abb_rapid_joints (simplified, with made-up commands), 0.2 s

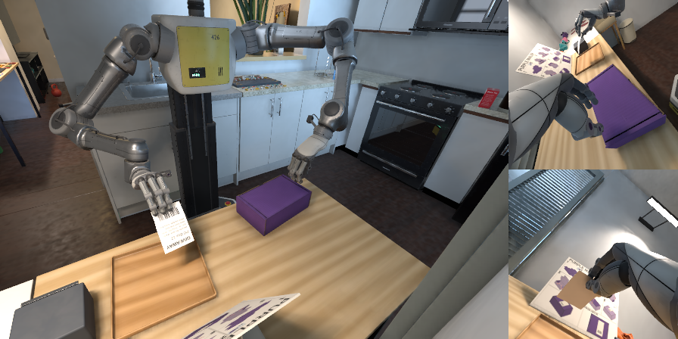R joints -5 47 -21 119 114 32 -76, 600 -340 976, 89 4 -45, 45 2 89, 0, tips 18 46 133, 24 58 135, 7 59 135, -11 54 131. L joints 89 48 -125 86 -7 23 84, 628 114 953, 1 1 -100, -13 99 0, 41, tips 14 -22 134, 25 -79 136, 7 -79 135, -11 -80 131. Torso joints 830. Base. Camera 1098 -416 1397, -69 49 -53, 55 83 5
T_ROB_R: MoveAbsJ [-5.3,47.4,-20.9,119.1,113.8,31.6,-76.3], v10, fine, tool0;
T_ROB_R: g_MoveTo 0.0;
T_ROB_R: Set_thumb [17.9,46.4,133.4];
T_ROB_R: Set_index [24.3,58.4,135.1];
T_ROB_R: Set_middle [6.9,59.2,135.0];
T_ROB_R: Set_ring [-11.4,54.1,130.7];
T_ROB_L: MoveAbsJ [88.7,48.3,-125.4,86.2,-7.4,23.2,83.7], v10, fine, tool0;
T_ROB_L: g_MoveTo 40.7;
T_ROB_L: Set_thumb [13.9,-22.2,133.8];
T_ROB_L: Set_index [25.0,-79.0,135.5];
T_ROB_L: Set_middle [6.5,-79.1,135.1];
T_ROB_L: Set_ring [-11.0,-79.8,131.0];
Set_torso [830.3];
Set_base [0.0,0.0,0.0];

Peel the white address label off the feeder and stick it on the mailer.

T_ROB_R: MoveAbsJ [-1.7,44.9,-26.2,122.2,119.7,36.0,-85.7], v300, fine, tool0;
T_ROB_R: g_MoveTo 0.4;
T_ROB_R: Set_thumb [16.4,55.4,130.4];
T_ROB_R: Set_index [23.5,51.3,132.5];
T_ROB_R: Set_middle [6.5,56.1,133.5];
T_ROB_R: Set_ring [-11.4,54.0,130.7];
T_ROB_L: g_MoveTo 40.1;
T_ROB_L: Set_thumb [13.0,-22.5,133.7];
T_ROB_L: Set_index [25.1,-79.4,136.0];
T_ROB_L: Set_middle [6.5,-79.2,135.1];
T_ROB_L: Set_ring [-11.0,-79.7,131.0];
Set_base [-0.1,-0.1,0.0];
